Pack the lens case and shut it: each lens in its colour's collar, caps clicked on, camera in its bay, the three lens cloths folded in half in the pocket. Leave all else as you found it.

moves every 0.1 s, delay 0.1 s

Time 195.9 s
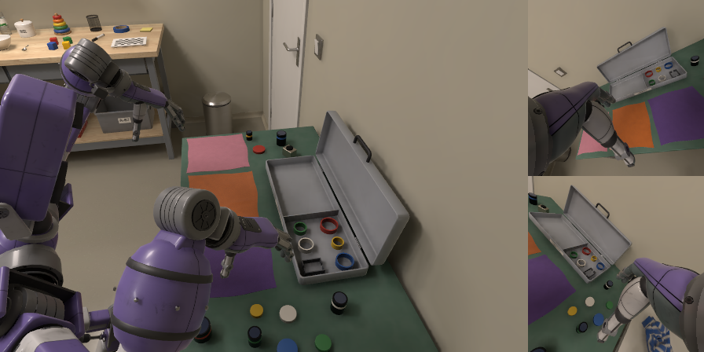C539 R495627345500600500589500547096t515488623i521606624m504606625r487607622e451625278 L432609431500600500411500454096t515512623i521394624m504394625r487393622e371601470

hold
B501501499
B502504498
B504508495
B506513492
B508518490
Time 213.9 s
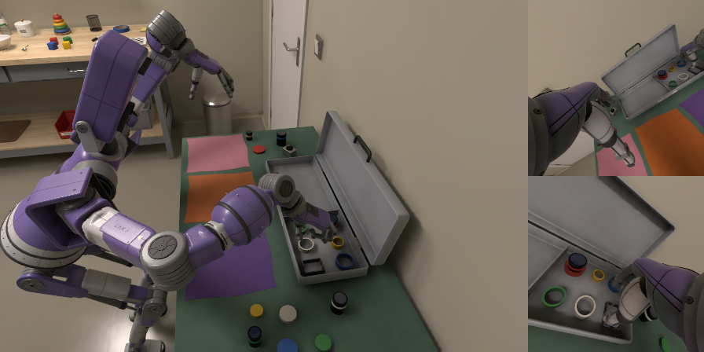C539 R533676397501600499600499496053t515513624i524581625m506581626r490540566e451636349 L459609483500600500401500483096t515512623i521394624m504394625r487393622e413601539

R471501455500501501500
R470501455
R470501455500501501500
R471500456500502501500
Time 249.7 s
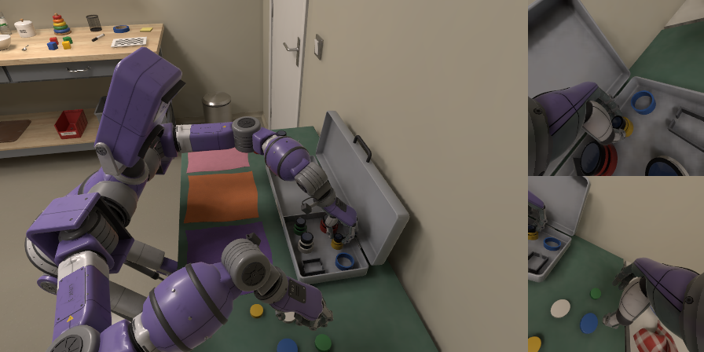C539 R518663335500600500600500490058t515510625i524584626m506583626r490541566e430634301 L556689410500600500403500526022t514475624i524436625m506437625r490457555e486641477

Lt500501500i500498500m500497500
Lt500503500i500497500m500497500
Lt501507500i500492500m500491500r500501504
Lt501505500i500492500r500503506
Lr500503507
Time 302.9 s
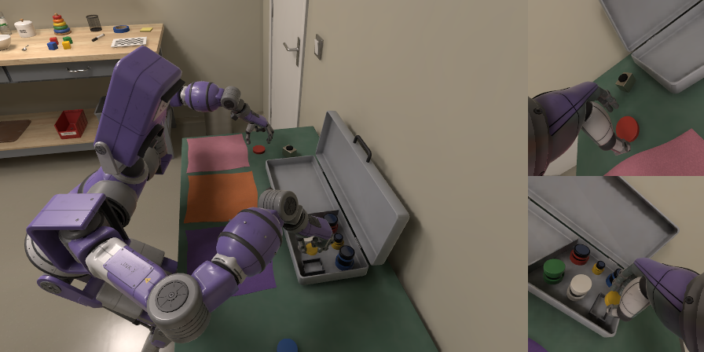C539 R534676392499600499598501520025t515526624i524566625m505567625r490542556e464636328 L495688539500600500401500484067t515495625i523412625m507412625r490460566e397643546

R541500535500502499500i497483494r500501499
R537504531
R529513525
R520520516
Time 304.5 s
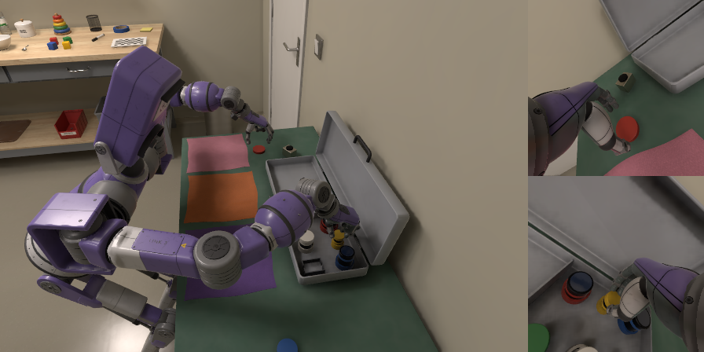C539 R556686410500600500599500517025t514526624i524566625m507567625r490543555e476641355 L495688539500600500401500484067t515495625i523412625m507412625r490460566e397643546

R500504500
R500504500
R500503500
R500503500
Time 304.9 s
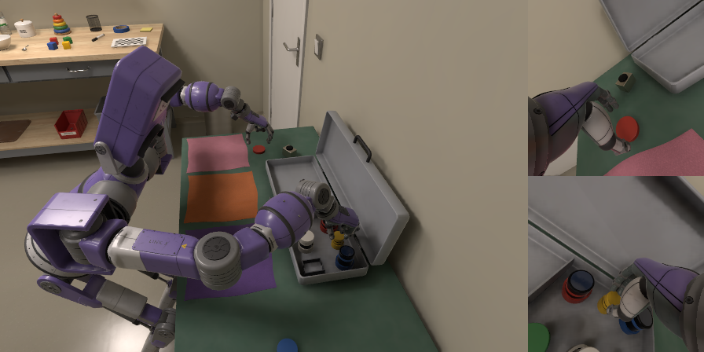C539 R556687410500600500599500517025t514526624i524566625m507567625r490543555e476642355 L495688539500600500401500484067t515495625i523412625m507412625r490460566e397643546

R500505500t506538483
R500505500
R500506500
R500507500
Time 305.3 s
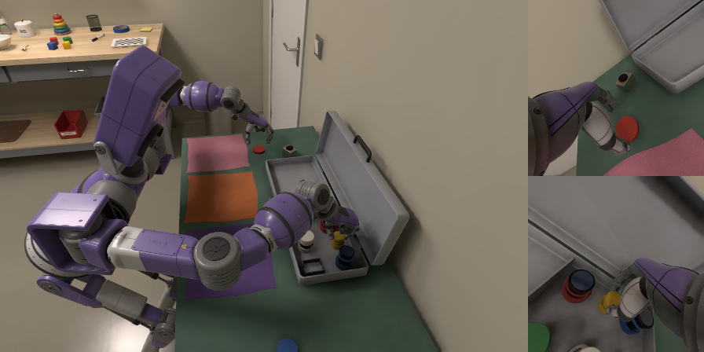C539 R556687410501600500598499517025t514526624i525566625m507567625r490543555e476642355 L495688539500600500401500484067t515495625i523412625m507412625r490460566e397643546

R500508499
R500509499
R500509500
R500510500499500501500
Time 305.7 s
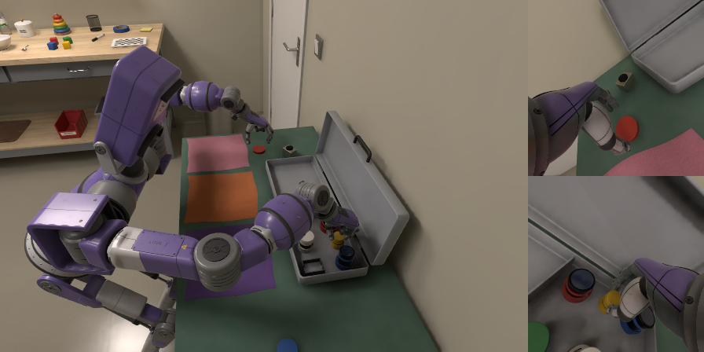C539 R556688410501600500598499517024t515526624i524565625m507566625r490543555e476642354 L495688539500600500401500484067t515495625i523412625m507412625r490460566e397643546

R500511500
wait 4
R500509500t506538484m499482493
R499506500
R499503500
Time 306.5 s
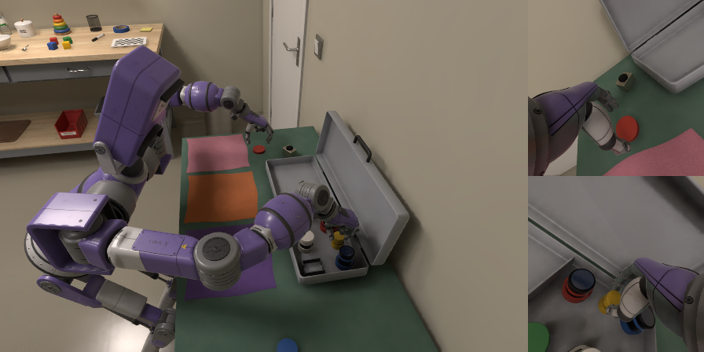C539 R556688410501600500598499517024t515526624i524565625m507566625r490543555e476643355 L494688539500600500401500484067t515495625i523412625m507412625r490460566e397643546

R500501500
R500499500
R499497500
R499497500
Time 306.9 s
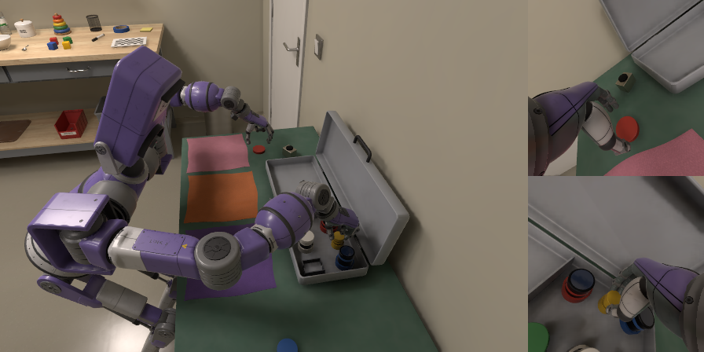C539 R556688410500600499598500517025t516526624i525565625m507566625r490543555e476642355 L495688539500600500401500484067t515495625i523412625m507412625r490460566e397643546

hold
hold
hold
R500501500
R500502500
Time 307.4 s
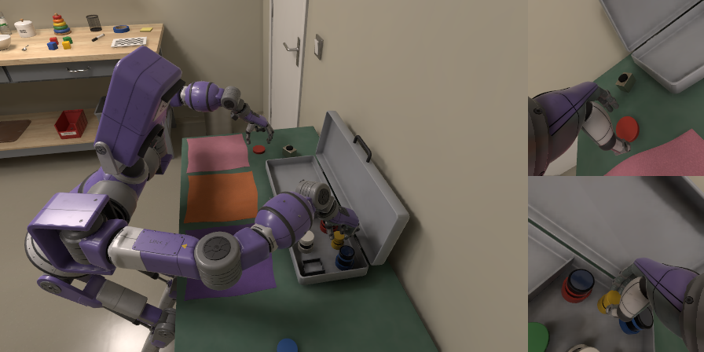C539 R556687410500600499598500517025t516526624i525565625m507566625r490543555e476642355 L495688539500600500401500484067t515495625i523412625m507412625r490460566e397643546

R499502501
Rt506538483i496481493
hold
hold
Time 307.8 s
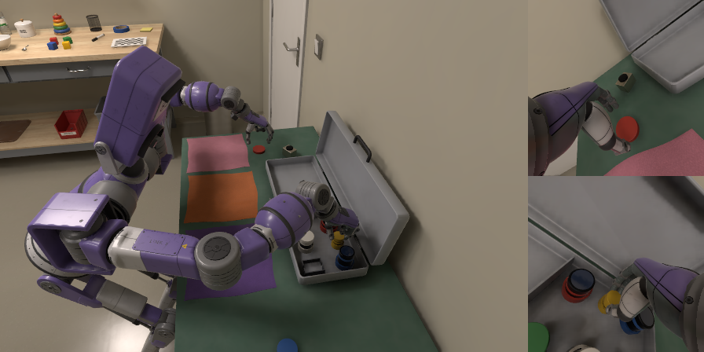C539 R556688410500600499598500517025t516526624i524566625m507566625r490543555e476642355 L495688539500600500401500484067t515495625i523412625m507412625r490460566e397643546

Rt502520494i499490497m499491497
Rt499500500i501500500m500499500
Rt499499500m500501500
Rt500499500i500501500m501501500
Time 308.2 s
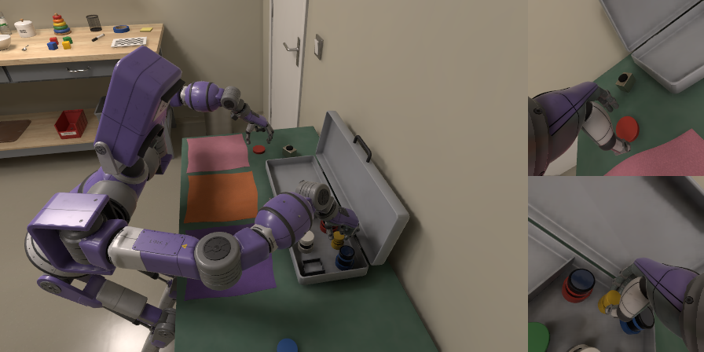C539 R556688410500600499598500517028t516524624i525567625m507567625r490543555e476642355 L495688539500600500401500484067t515495625i523412625m507412625r490460566e397643546

Rt500499500i499501500m501502500
Rt500498500i499502500m500502500
Rt500492500i499509500m500508500r500498504
Rt500493500m499509500r500497506
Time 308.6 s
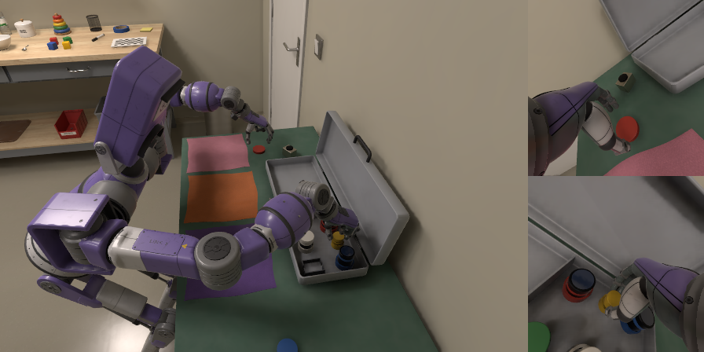C539 R556688410500600500598500517036t516521624i524571625m507572625r490543556e476642355 L495688539500600500401500484067t515495625i523412625m507412625r490460566e397643546

Rt500496500i500505500m499505500r500498508
hold
Rm500499500r500500504
hold
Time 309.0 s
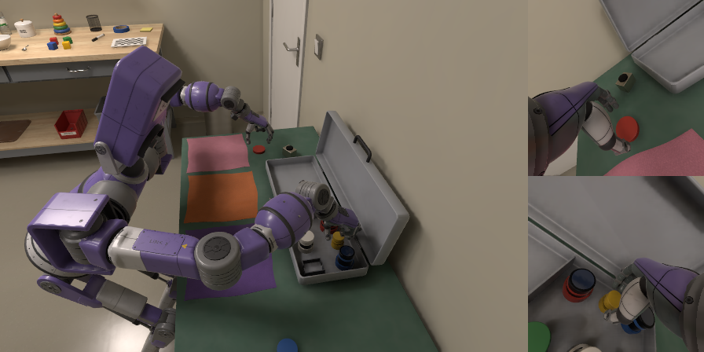C539 R556688410500600500598500517045t516517624i524577625m506577625r490541564e476642355 L495688539500600500401500484067t515495625i523412625m507412625r490460566e397643546

hold
R500487499t499495500i500505500m500505500r500500501
R499475498t499492500i500509500m500509500
R495467490500501500500
R489469480500502500500t500496500
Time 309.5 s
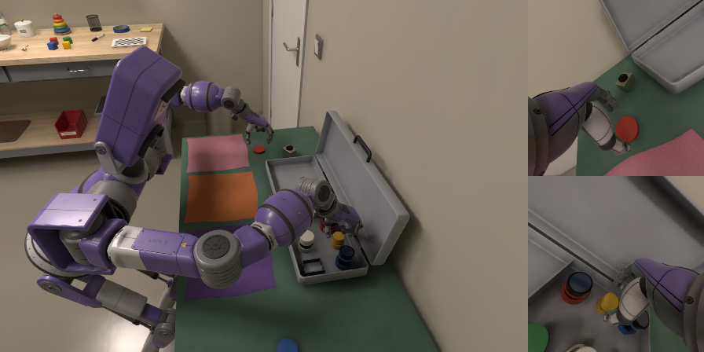C539 R556683410500600500598500517054t515512624i524581626m506581625r490540566e476640355 L495688539500600500401500484067t515495625i523412625m507412625r490460566e397643546

R482480467500503500500
R477492458500504500500
R475501453500505501500
R475502454500505501500e476499455
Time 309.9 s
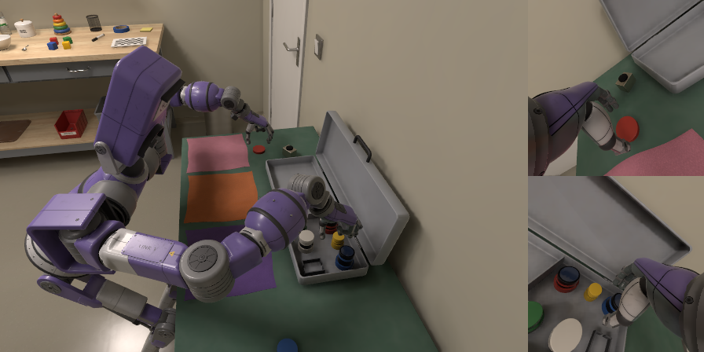C539 R549674398501600499599499513062t515509624i524585625m507585625r490540566e471636342 L495688539500600499401500484067t515495625i523412625m507412625r490460566e397643546

R474502453500504501500e474500457
R474502453500504501500e471501459
R475501454500505501500e470502463
R474502453500505501500e468502465
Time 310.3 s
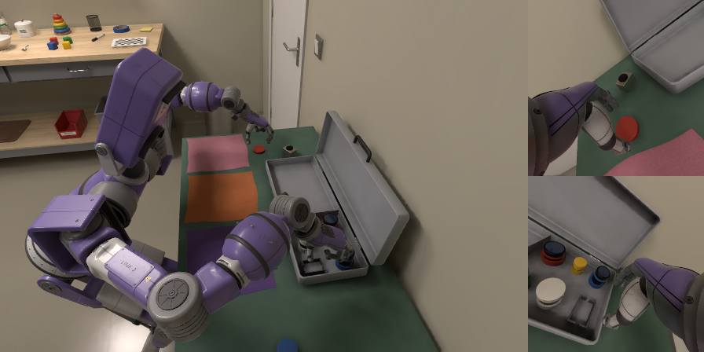C539 R539675379501600500600499507062t515509624i524585625m506585625r490540566e461636324 L495688539500600499401500484067t515495625i523412625m507412625r490460566e397644546

R475502454500504501500
R475501454500504501500
R474502454500505501500
R474502454500505501500
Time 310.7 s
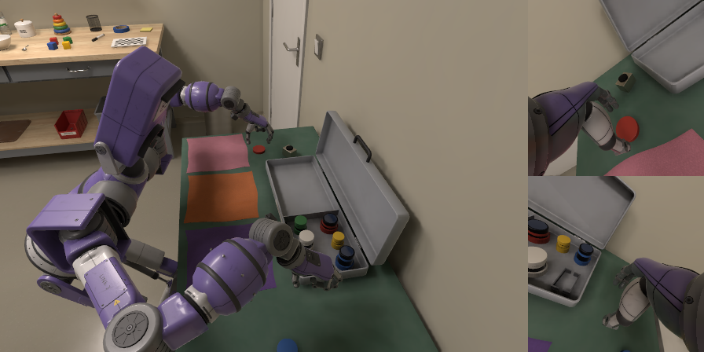C539 R528676360501600500600499501062t515509624i524585625m506585625r490540566e447637310 L495688539500600499401500484067t515495625i523412625m507412625r490460566e397643546

R475502454500504500500
R476503455500504500500
R479513461500504500500
R484526471500503501500
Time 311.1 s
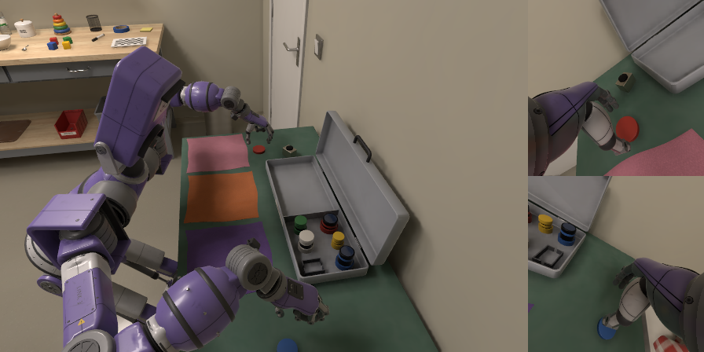C539 R517677339501600500600499493062t515509624i524585625m506585625r490540566e427640299 L495688539500600499401500484067t515495625i523412625m507412625r490460566e397643546

R491537484
R497539494
R500535500e498505499
R500527500
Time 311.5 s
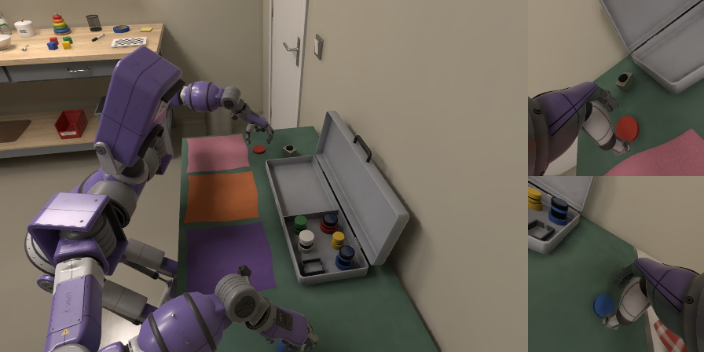C539 R513689333500600500600500492062t515509624i524585625m506585625r490540566e423644298 L495688539500600499401500484067t515495625i523412625m507412625r490460566e397643546

R500514500
hold
hold
R500500500
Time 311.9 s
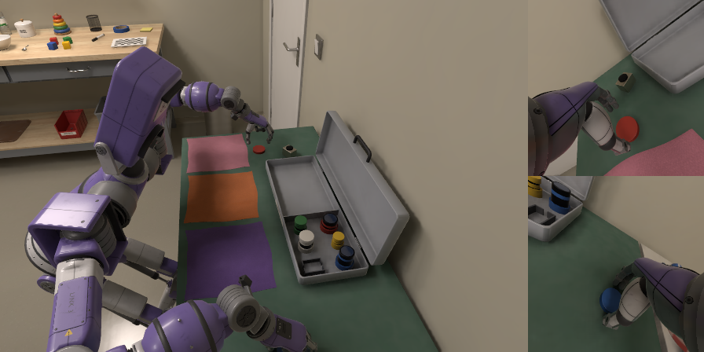C539 R513696333500600500600500492062t515509624i524585625m506585625r490540566e423645298 L495688539500600500401500484067t515495625i523412625m507412625r490460566e397643546

hold
R500502500
R500503500
R500504500
R501503500
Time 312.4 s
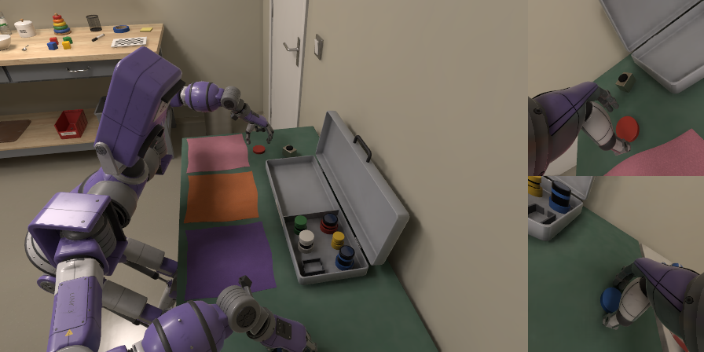C539 R513697333500600500600500492062t515509624i524585625m506585625r490540566e423645298 L495688539500600500401500484067t515495625i523412625m507412625r490460566e397643546

hold
R500501500
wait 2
Rt500506500i500495500m500495500
hold
Ri500495500
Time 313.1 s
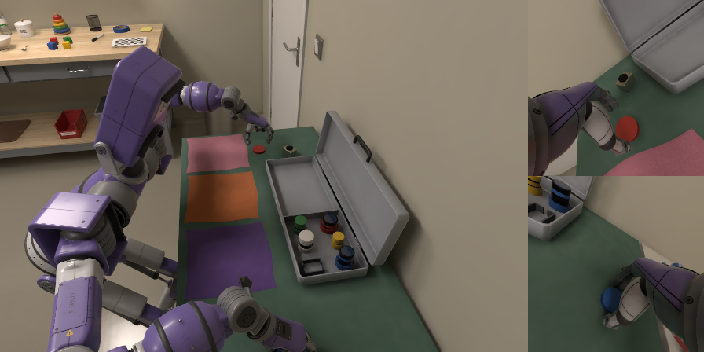C539 R513698333500600500600500492060t515509624i524585625m506585625r490540566e423645298 L495688539500600500401500484067t515495625i523412625m507412625r490460566e397643546

Rt500505500i500495500m500495500
Ri500495500m500495500
Rt500504500i500495500m500495500
Rt500504500i500495500m500495500
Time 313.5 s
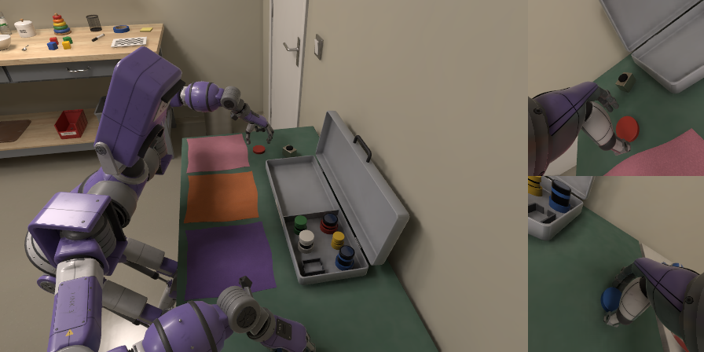C539 R513698333500600500600500492050t515514625i524579626m506577625r490540566e423645298 L495688539500600500401500484067t515495625i523412625m507412625r490460566e397643546

Rt500505500i500494500m500495500
Rt501500500i500494500m500501500
Ri500494500
Ri500494500m500501500
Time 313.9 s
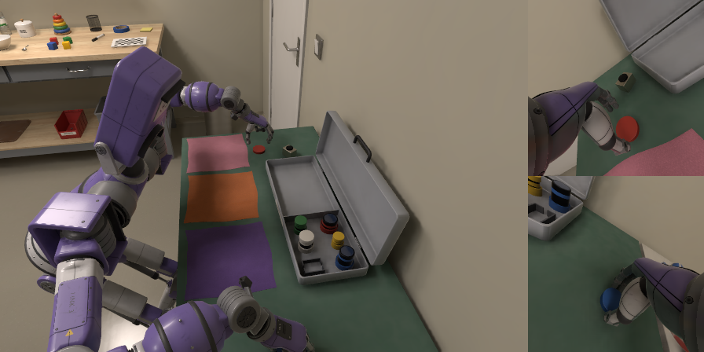C539 R513698333500600500600500492045t515514625i524575626m506574625r490540566e424645298 L495688539500600500401500484067t515495625i523412625m507412625r490460566e397643546

Rt500514498i499493498m500493498r500500499
R499502500t501527495i498488497m500487497r500500497
Rt503536490i498483495m499484495
Rr500500497
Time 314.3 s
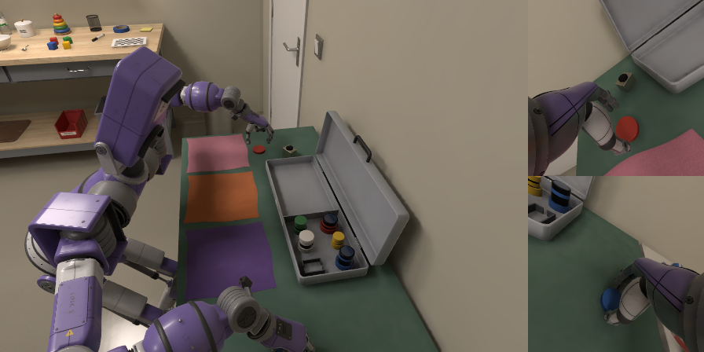C539 R514698334500600500600500492042t515516624i524573625m506573625r490540565e423645298 L495688539500600500401500484067t515495625i523412625m507412625r490460566e397643546

Rt503535490i498481496m499483495r500500497
hold
Rr500500497
hold
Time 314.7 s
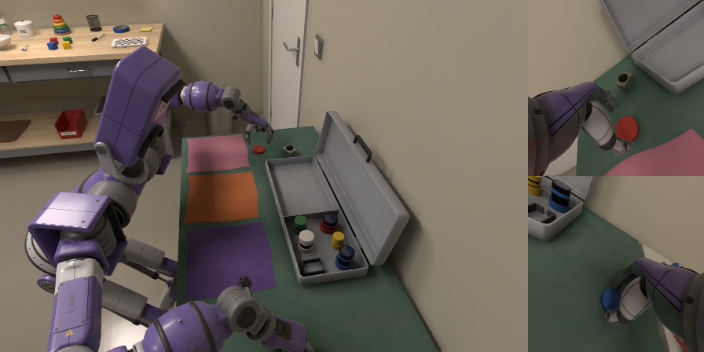C539 R513698333500600500600500491041t515516624i525572626m505572625r490540561e423645298 L495688539500600500401500484067t515495625i523412625m507412625r490460566e397643546

R500495500i497482495r500501497
R500484500
R501469500
R500458500m501484494r500501498
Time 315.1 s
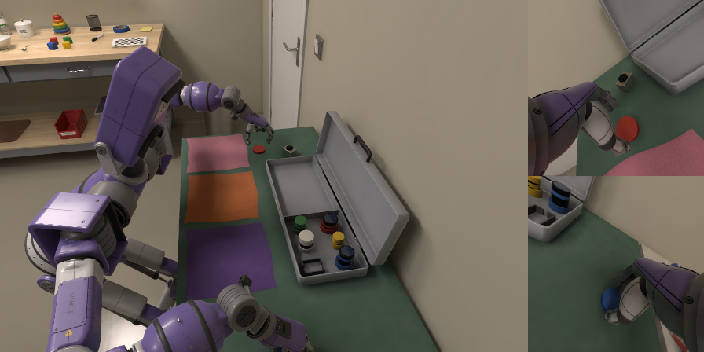C539 R513695333500600500600500492041t515516624i524572626m505572625r490541558e423644298 L495688539500600500401500484067t515495625i523412625m507412625r490460566e397643546

R504455505
R510461513
R518472524500499500500
R525486533
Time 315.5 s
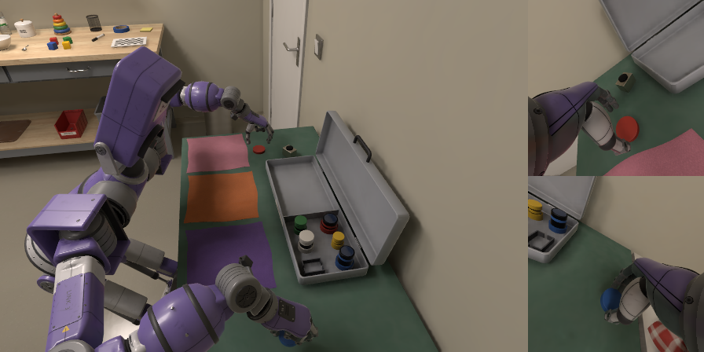C539 R515679335500600500600500492041t515516624i524572626m506572625r490542556e426640299 L495688539500600500401500484067t515495625i523412625m507412625r490460566e397643546

R529496538500498500500e539492520
R530499541
R530499540500498500500
R530501539
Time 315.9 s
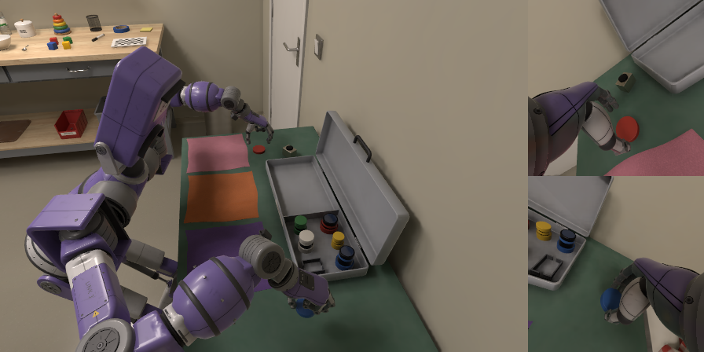C539 R526675350500600500600500494041t515516624i524572626m506572625r490542556e442637307 L495688539500600500401500484067t515495625i523412625m507412625r490460566e397643546

R530500540500498499500
R530500540
R530499540500498499500
R530500540
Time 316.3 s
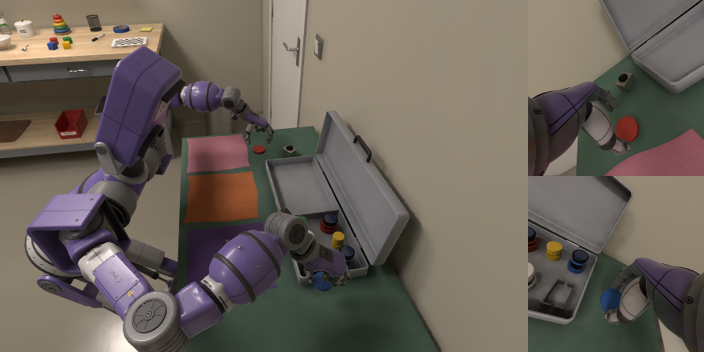C539 R539675367500600500600500496041t515516624i524572626m506572625r490542556e457636319 L495688539500600500401500484067t515495625i523412625m507412625r490460566e397643546

R530499540500498499500
R530499540
R528501537500499499500
R525504535500499499500
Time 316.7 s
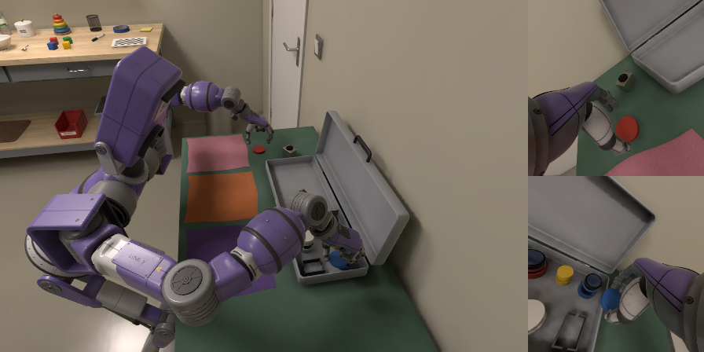C539 R551674383500600500600500498041t515516624i524572626m506572625r490542556e468636335 L495688539500600500401500484067t515495625i523412625m507412625r490460566e397643546

R518509524500499499500
R509516511
R503517503
hold
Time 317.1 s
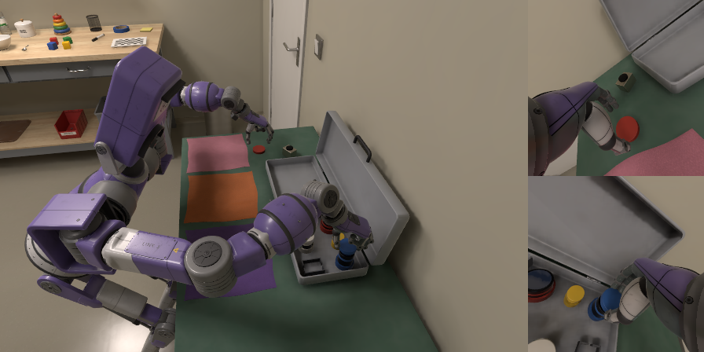C539 R558678393500600500600500500041t515516624i524572626m506572625r490542556e474637348 L495688539500600500401500484067t515495625i523412625m507412625r490460566e397643546

hold
R500500499
hold
hold
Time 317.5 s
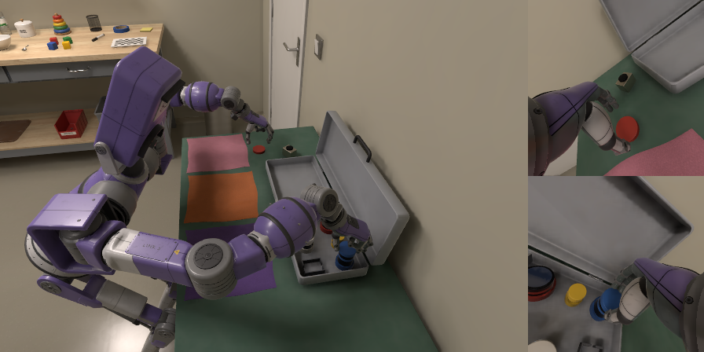C539 R559680393500600500600500500041t515516624i524572626m506572625r490542556e474638348 L495688539500600500401500484067t515495625i523412625m507412625r490460566e397643546

hold
Rt504538488i498481494m499482493r500501500
R500501500t504540487i498480494m499481493
R501502500
R501503500t504541486i497480494
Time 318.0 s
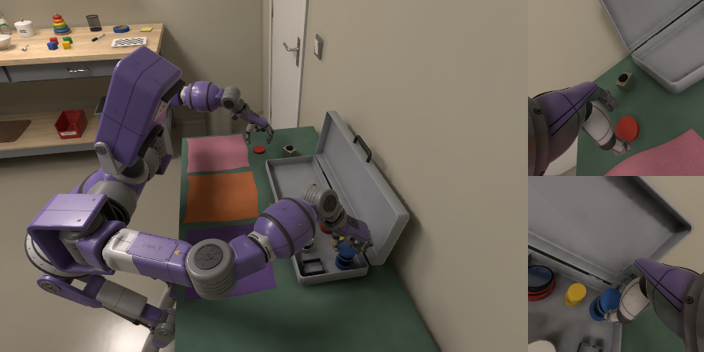C539 R559681393500600500600500500040t515516624i525572625m506572625r490543556e474639347 L495688539500600500401500484067t515495625i523412625m507412625r490460566e397643546

R500503500
R500504500
R500504500
R500503500
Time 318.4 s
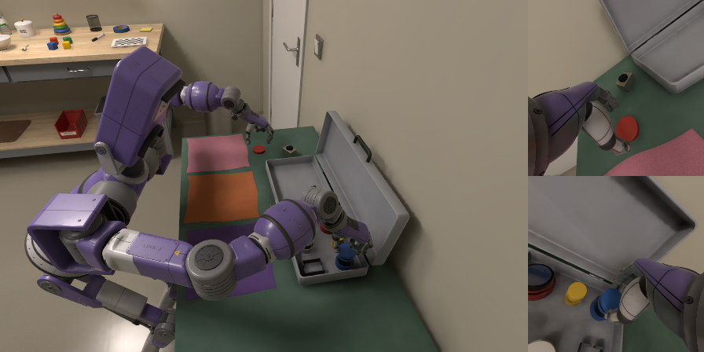C539 R559682393500600500600500500040t514517624i524572625m506572625r490543556e474639347 L495688539500600500401500484067t515495625i523412625m507412625r490460566e397643546

R500503500
R500503500
R500504500
R500505500
